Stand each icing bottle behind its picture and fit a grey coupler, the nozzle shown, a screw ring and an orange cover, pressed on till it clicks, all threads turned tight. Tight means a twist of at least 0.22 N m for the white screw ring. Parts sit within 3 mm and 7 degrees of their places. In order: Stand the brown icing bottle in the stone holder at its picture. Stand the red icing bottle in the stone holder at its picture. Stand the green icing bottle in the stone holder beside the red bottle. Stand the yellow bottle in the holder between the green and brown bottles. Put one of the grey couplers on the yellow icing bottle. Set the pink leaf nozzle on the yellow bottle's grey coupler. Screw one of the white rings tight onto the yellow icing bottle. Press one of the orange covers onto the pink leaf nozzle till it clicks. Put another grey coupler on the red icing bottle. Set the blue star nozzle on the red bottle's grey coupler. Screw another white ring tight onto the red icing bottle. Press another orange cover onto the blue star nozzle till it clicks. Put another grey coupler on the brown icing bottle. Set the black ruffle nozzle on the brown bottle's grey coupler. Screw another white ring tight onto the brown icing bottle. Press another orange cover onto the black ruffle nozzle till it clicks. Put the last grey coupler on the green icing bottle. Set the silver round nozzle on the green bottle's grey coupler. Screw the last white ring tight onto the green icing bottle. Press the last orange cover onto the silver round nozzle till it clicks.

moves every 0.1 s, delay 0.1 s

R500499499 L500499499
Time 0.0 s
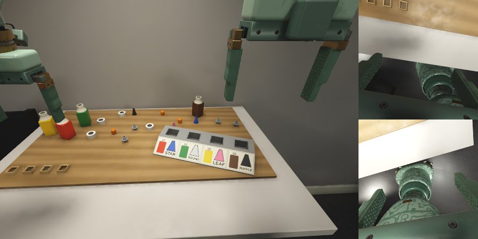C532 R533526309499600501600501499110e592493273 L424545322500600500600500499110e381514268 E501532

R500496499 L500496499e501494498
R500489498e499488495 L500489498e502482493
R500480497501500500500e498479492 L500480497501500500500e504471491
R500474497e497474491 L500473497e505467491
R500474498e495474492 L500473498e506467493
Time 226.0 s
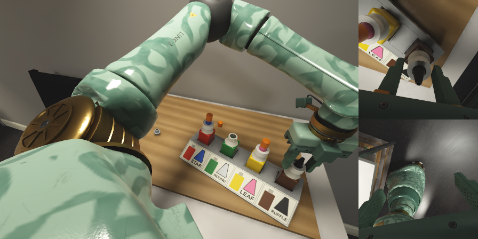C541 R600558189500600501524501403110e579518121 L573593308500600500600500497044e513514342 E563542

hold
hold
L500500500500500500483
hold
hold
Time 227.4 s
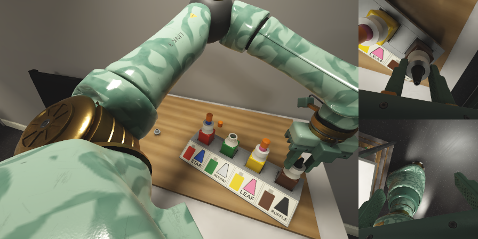C541 R600558189500600501524501403110e579518121 L573593308500600500591500459034e513519344 E563542

L499500500499556501500
L500500499500555501500
L499500499500556500500
L499500499499556501500
L499500500499556501500
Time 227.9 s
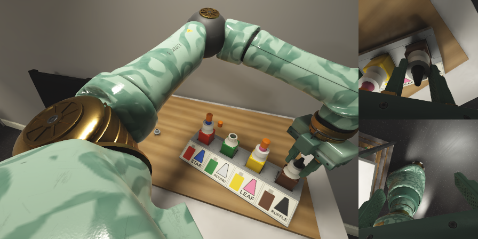C541 R600558189500600501524501403110e579518121 L573593308501600501511500401034e512528347 E563542

L499500499499555501500
L499500499500555501500
L499500499500556501500
L499500499499556501500
L499500500499555501500
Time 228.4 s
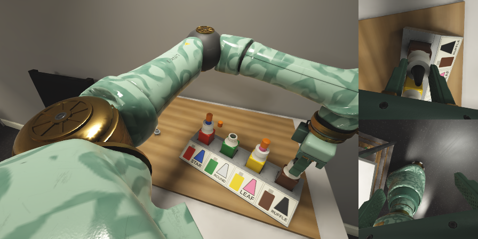C541 R600558189500600501524501403110e579518121 L573594308501600500420501440034e512536348 E563542

L498500500500555501500
L498500500500556501500
L499500500500556501500
L499500500501555501500
L499500500501556501500
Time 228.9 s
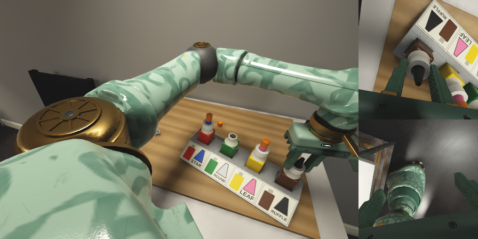C541 R600558189500600501524501403110e579518121 L573594308501600499408501539034e512544348 E563542

L499500500501556501500
L499500501501556501500e502517497
L499500501501555501500
L499500501501555501500
L499500501501556501500
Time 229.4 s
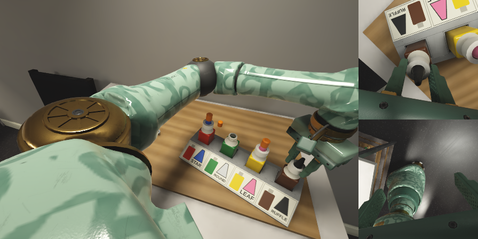C541 R600558189500600501524501403110e579518121 L573593308500600499486501599034e512553346 E563542

L499500500501556500500
L499500500501555500500e502518493
L500500500501556500500
L500500500500552501500
L500500500500533500500
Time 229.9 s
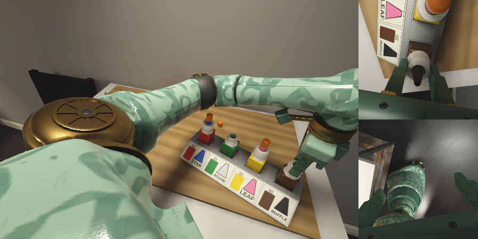C541 R600558189500600501524501403110e579518121 L573594308500600500578500562034e513561343 E563542

hold
hold
hold
L500500500501502499515
hold
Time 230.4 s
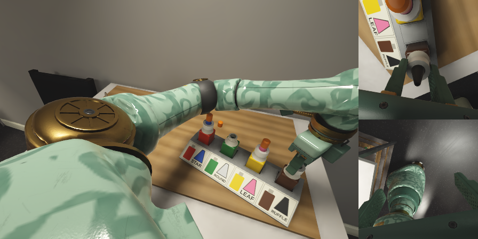C541 R600558189500600501524501403110e579518121 L573594308500600500588500547034e514562343 E563542

hold
L499499500500500500500
hold
hold
hold
L500489500
